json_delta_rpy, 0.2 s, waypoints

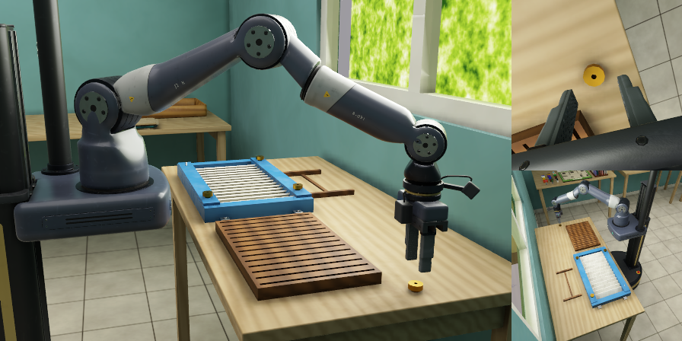R 590 -352 40, 1 0 -100, -11 -99 0, 46. Base. Camera 48 -1173 448, 26 93 -24, 96 -27 0

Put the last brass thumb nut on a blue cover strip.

{"arm": {"position": {"x": 0.3, "y": 0.8, "z": 1.0}, "rotation": {"roll": 0.0, "pitch": 0.1, "yaw": 0.6}}, "base": {"forward": 0.3, "left": 0.0, "turn_left": 0.0}}
